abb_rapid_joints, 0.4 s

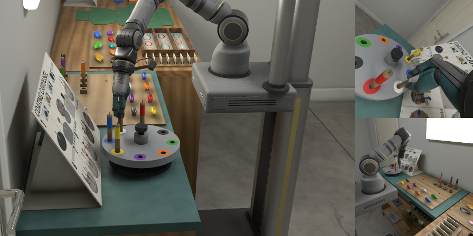R joints 15 53 62 98 -45 24 -12, 456 329 122, 3 4 -100, 34 94 5, 7, tips 12 27 105, 20 47 106, 5 48 106. Torso joints 582. Base. Camera 529 1759 785, -15 -89 -43, -99 14 5
MoveAbsJ [15.3,52.9,62.2,98.3,-44.6,23.6,-12.0], vmax, fine, tool0;
g_MoveTo 7.1;
Set_thumb [11.8,27.5,104.8];
Set_index [20.0,46.9,105.5];
Set_middle [5.0,47.5,105.7];
Set_torso [582.3];
Set_base [0.0,0.0,0.0];

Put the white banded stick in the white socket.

MoveAbsJ [14.0,53.4,59.7,98.7,-45.4,21.3,-11.0], vmax, fine, tool0;
g_MoveTo 9.5;
Set_thumb [11.8,26.5,104.8];
Set_index [20.1,49.0,105.6];
Set_middle [5.0,48.6,105.8];
Set_base [0.1,0.0,0.0];
